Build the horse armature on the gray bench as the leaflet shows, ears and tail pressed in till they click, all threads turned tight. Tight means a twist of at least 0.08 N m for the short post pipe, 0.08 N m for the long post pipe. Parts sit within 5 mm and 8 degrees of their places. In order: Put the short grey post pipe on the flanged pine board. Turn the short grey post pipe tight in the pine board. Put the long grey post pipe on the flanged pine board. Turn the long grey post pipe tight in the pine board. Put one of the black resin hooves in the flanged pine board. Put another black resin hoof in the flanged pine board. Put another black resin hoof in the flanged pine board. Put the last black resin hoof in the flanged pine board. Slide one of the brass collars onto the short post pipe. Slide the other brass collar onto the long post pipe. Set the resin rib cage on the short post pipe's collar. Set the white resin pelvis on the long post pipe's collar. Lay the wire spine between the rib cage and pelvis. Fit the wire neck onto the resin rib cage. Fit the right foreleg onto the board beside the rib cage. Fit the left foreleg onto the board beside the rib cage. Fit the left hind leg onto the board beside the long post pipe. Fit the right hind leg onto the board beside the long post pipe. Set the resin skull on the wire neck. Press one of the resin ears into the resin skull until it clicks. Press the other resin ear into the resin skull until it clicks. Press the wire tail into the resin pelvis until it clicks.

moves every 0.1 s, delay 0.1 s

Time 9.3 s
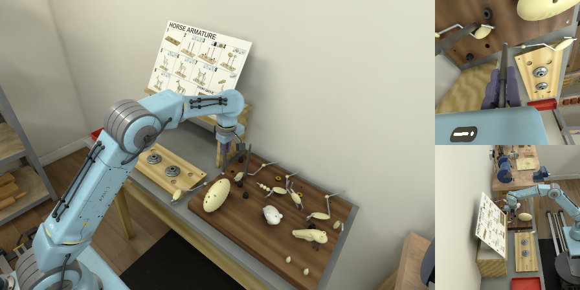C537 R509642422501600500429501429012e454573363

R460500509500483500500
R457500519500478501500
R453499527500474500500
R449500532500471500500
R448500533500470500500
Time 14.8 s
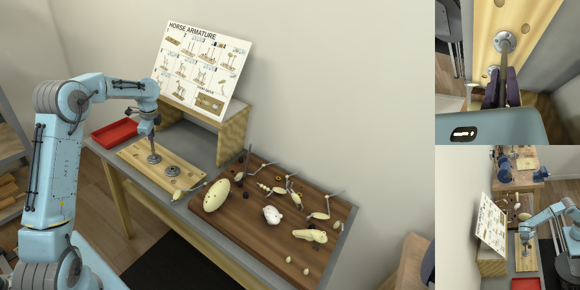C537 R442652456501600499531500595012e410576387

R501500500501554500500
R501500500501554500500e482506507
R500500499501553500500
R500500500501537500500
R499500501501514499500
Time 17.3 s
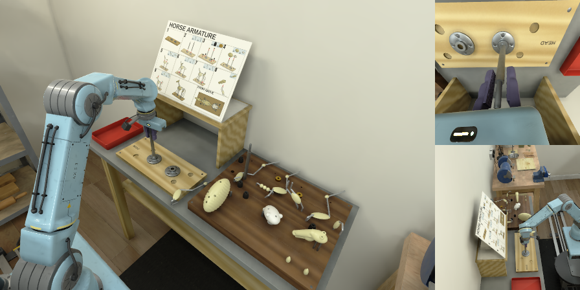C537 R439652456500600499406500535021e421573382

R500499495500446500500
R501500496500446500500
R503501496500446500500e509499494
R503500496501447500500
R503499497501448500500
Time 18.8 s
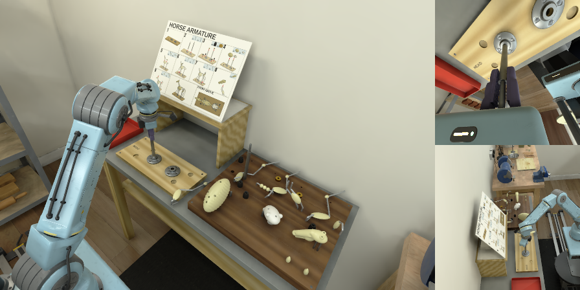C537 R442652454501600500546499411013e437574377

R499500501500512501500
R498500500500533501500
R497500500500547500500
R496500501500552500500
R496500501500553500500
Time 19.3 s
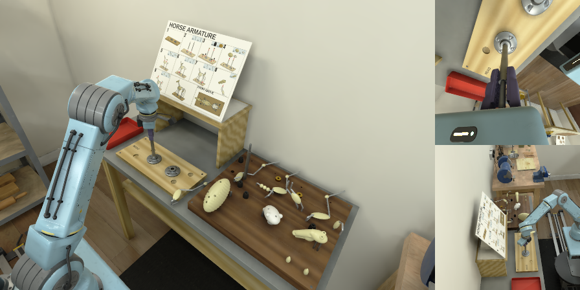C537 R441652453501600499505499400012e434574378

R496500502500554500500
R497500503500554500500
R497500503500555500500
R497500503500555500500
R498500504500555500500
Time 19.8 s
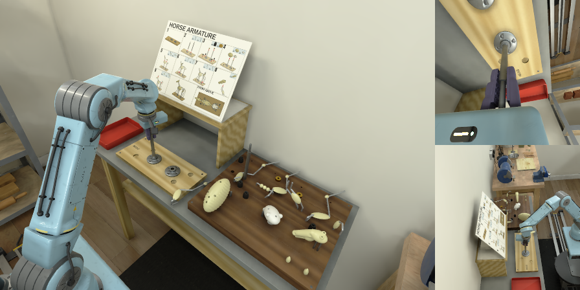C537 R440652454501600499418500443012e427573380

R499500504500554500500
R499500504500555500500
R500500504500556500500
R500500504500556500500
R501500504500555500500
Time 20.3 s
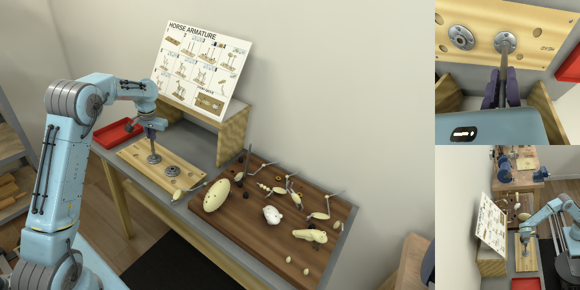C537 R440652456501600499414501551012e419574383

R501500503501554500500
R502500503501555500500
R502500502501555500500
R502500502501556500500
R502500501501555500500e483504507
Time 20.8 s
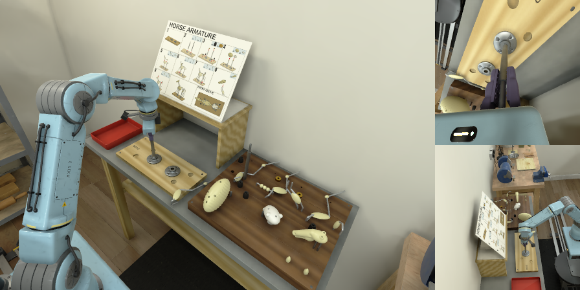C537 R441652456501600500501500600012e412575386

R502500500501554500500
R502500500501555500500
R501500500501555500500
R501500499501555500500
R500500499501546500500
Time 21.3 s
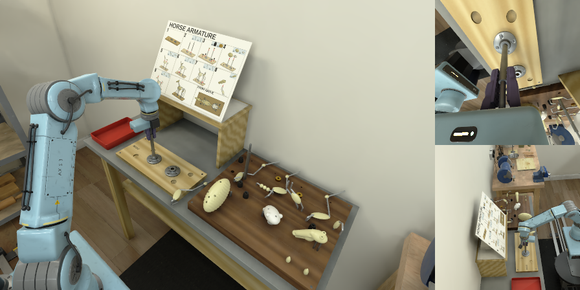C537 R443652456500600499587500550012e404578389

R500499500501524499500
hold
hold
R500499502501500500510
R501500502501496500509
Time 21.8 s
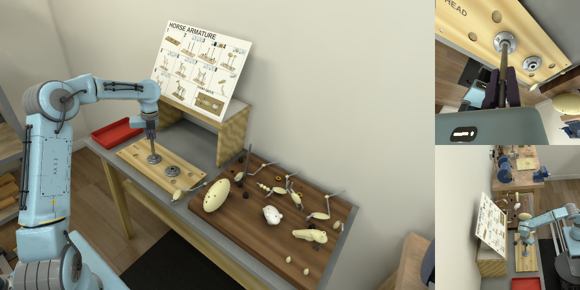C537 R443652455500600499598500521012e402579390

R501500503500477499500
R501500504500457499500
R499500504500447500500
R497500503500446500500
R496500502500446500500
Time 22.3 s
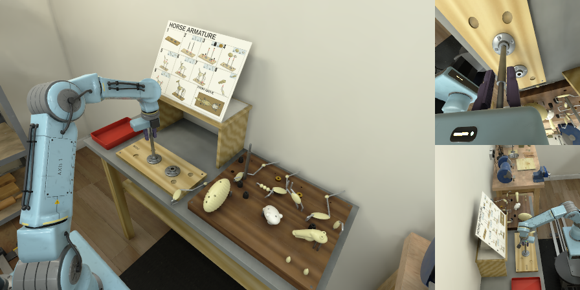C537 R443652457501600500573500568021e407577388

R496500502500445500500
R496500501499445500500
R495499500499446500500
R495500499500445500500
R496500498500446500500
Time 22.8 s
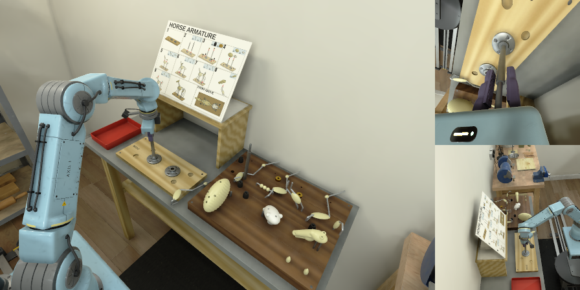C537 R440652457500600500468500595021e416575385

R497500497500446500500
R497500496500446500500
R498500496500446500500
R498500496500446500500
R500500496500446500500
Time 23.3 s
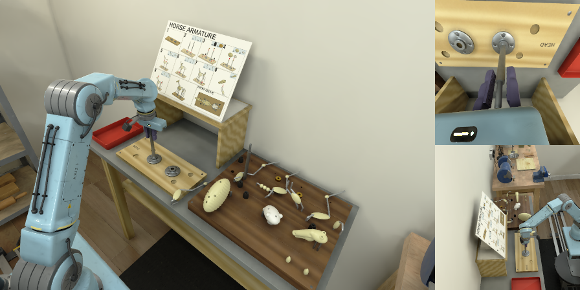C537 R439652456500600500402500521021e423573381

R500500495500446500500
R501500495500446500500e509498494
R502500496500445500500
R503500497500447500500
R505500497500447500500
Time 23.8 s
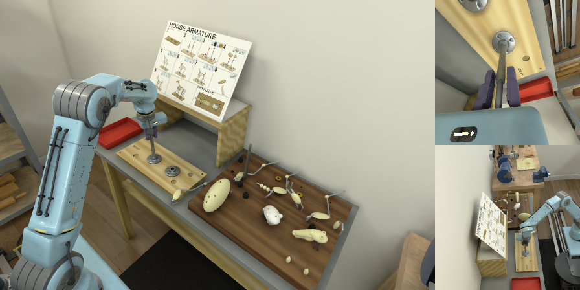C537 R439652453501600499432500427021e429573379

R504500498501447500500
R504500499501448500500
R505500500500449500500
R505500500500449500493
R503500502500465500500
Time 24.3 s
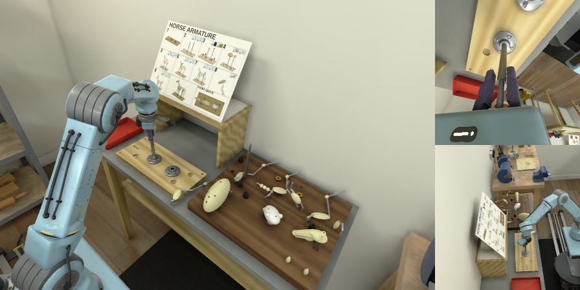C537 R442652453501600499524499403021e437574377

R500500503500486500480
R499500502500497500500
R499500501
hold
hold
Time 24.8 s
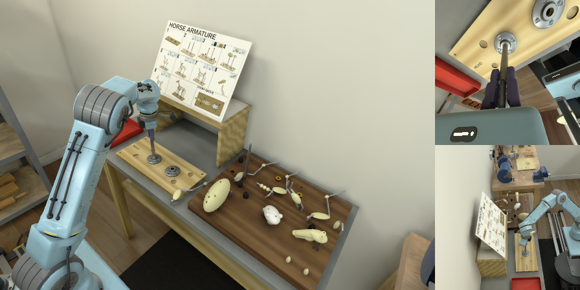C537 R442652454501600499545499411012e438575378

R498500500500516500500
R497500500500537500500
R496500500500549500500
R496500501500552500500
R496500501500552500500
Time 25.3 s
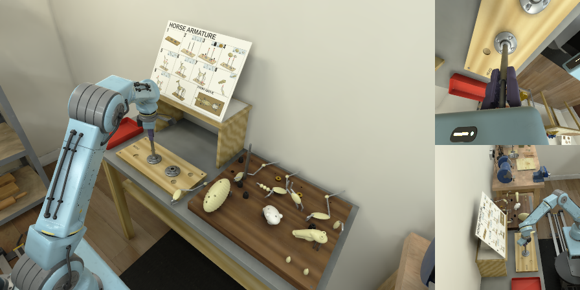C537 R441652453501600499501499400012e434574378

R496500502500554500500
R496500503500556500500
R497500503500555500500
R497500504500555500500
R498500504500555500500
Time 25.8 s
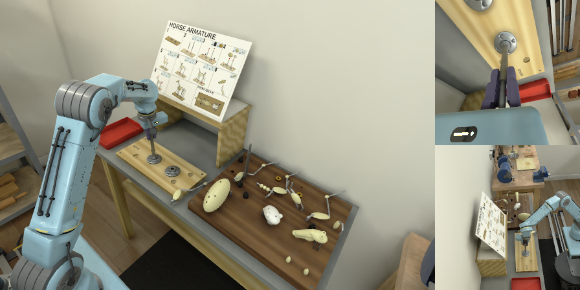C537 R440652454501600499415500447012e427573380

R499500504500555500500
R499500504500555500500
R500500505500556500500
R501500504501556500500
R501500504501555500500
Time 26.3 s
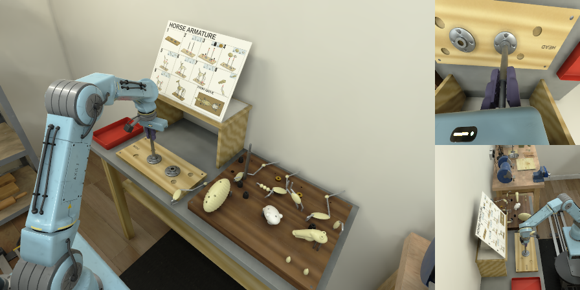C537 R440652456501600499416501555012e419574383

R502500504501554500500
R502500503501556500500
R502500502501555500500e483504507
R503500502501555500500
R503500501501556500500
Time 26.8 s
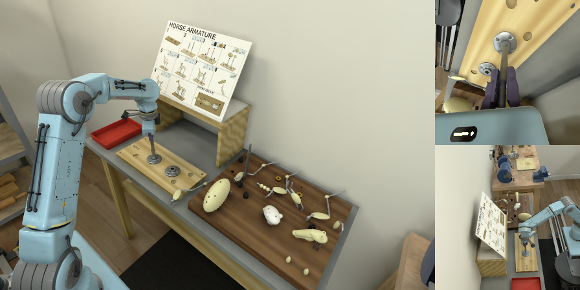C537 R441652456500600500493501600012e413575385

R502500500501556500500
R502500500501556500500
R502500499501555500500
R501500499501555500500
R501500499501543499500
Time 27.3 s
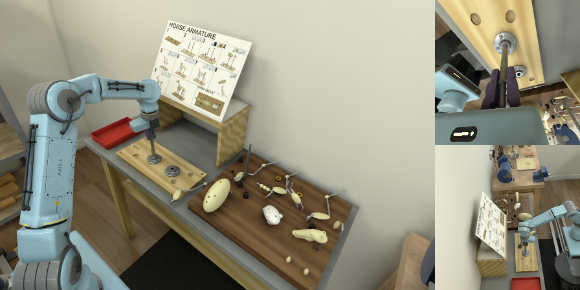C537 R443652456500600499588500548012e403578389

R500500500501521499500
hold
hold
R501500501501500500510
R501500502501496500509
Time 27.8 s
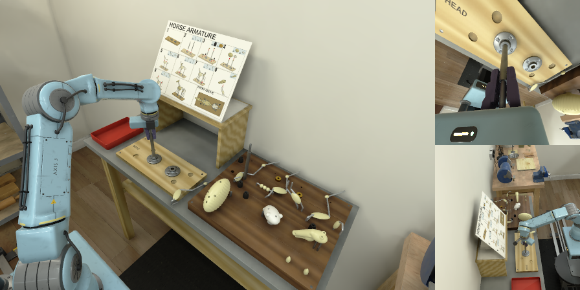C537 R443652455500600499598500521012e402579390

R501500503500477499500
R501500503500457499500
R499500504500447500500
R498500504500445500500
R496500503500445500500
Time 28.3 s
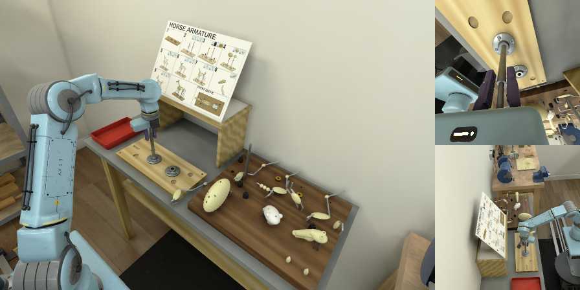C537 R443653457501600500573500568021e407577388

R496500501500446500500
R495500501500446500500
R495500500499446500500
R495500499499445500500
R496500498500445500500
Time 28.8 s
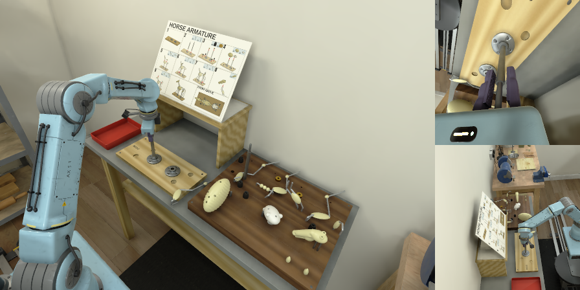C537 R440652457500600500478500598021e415575386

R497500497500446500500
R497500496500447500500
R497500496500446500500
R498500496500446500500
R500500496500445500500
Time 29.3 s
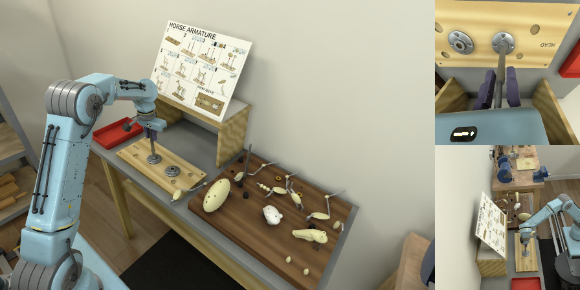C537 R439652456500600499402500521021e423573382

R501500495500445500500
R502500495500446500500
R502500496500447500500
R503500497500447500500e509498495
R504500497501447500500
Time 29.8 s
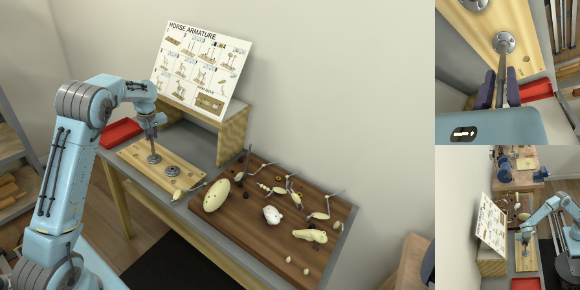C537 R439653454501600499424500434021e429573379

R504500498501449500500
R505500499500448500500
R504500500500448500500
R504500500500449500493
R503500501500464500500
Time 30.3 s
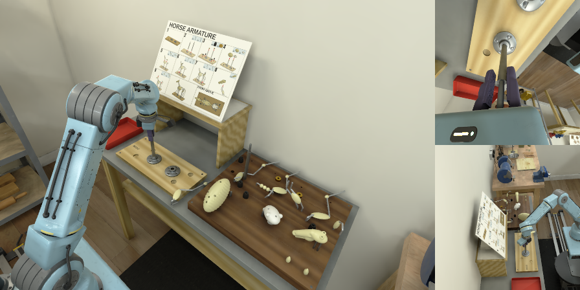C537 R442652453501600500524499403021e437574377

R500500503500485500479
R499500503
hold
hold
R499500500500502500500
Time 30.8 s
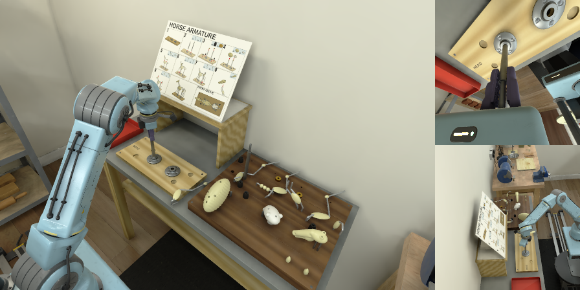C537 R442652454501600500546499411012e438574378

R499500500500516500500
R498500500500537500500
R497500500500548500500
R496500501500552500500
R496500502500552500500
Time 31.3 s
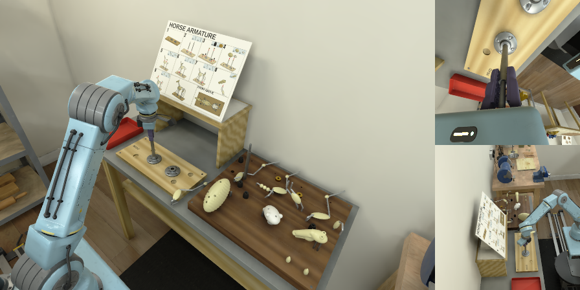C537 R441653453501600499501499400012e435574378

R497500502500554500500
R497500503500554500500
R497500503500555500500
R498500504500554500500
R498500504500554500500
